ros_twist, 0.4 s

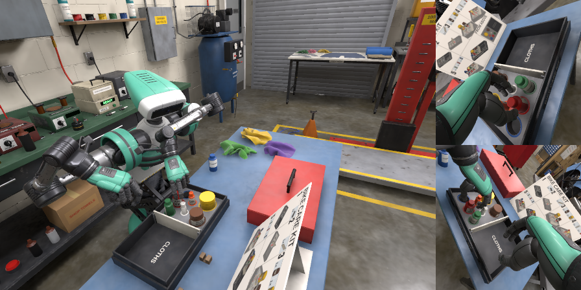R 450 -413 196, 1 0 -100, 77 64 1, 34, tips 15 22 125, 24 72 126, 7 71 125, -10 40 66, -21 39 60. L 457 -223 91, 0 4 -100, -85 53 3, 35, tips 15 -21 124, 24 -71 125, 6 -72 126, -10 -40 62, -22 -39 57. Base. Camera 987 -666 663, -51 70 -49, 82 57 -5

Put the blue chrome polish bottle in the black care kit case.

right_twist: {linear: {x: 0.000, y: 0.000, z: 0.000}, angular: {x: 0.00, y: 0.00, z: 0.00}}
right_gripper: {position: 0.034}
right_thumb: {thumb_x: 0.000, thumb_y: 0.000, thumb_z: 0.000}
right_index: {index_x: 0.000, index_y: 0.000, index_z: 0.000}
right_middle: {middle_x: 0.000, middle_y: 0.000, middle_z: 0.000}
right_ring: {ring_x: 0.000, ring_y: 0.000, ring_z: 0.000}
right_little: {little_x: 0.000, little_y: 0.000, little_z: 0.000}
left_twist: {linear: {x: -0.003, y: 0.009, z: 0.094}, angular: {x: 0.00, y: 0.00, z: -0.01}}
left_gripper: {position: 0.039}
left_thumb: {thumb_x: 0.000, thumb_y: 0.003, thumb_z: 0.000}
left_index: {index_x: 0.000, index_y: -0.003, index_z: 0.000}
left_middle: {middle_x: 0.000, middle_y: -0.002, middle_z: 0.000}
left_ring: {ring_x: 0.000, ring_y: -0.003, ring_z: 0.006}
left_little: {little_x: -0.001, little_y: 0.000, little_z: 0.002}
cmd_vel: {linear: {x: 0.000, y: 0.000}, angular: {z: 0.000}}
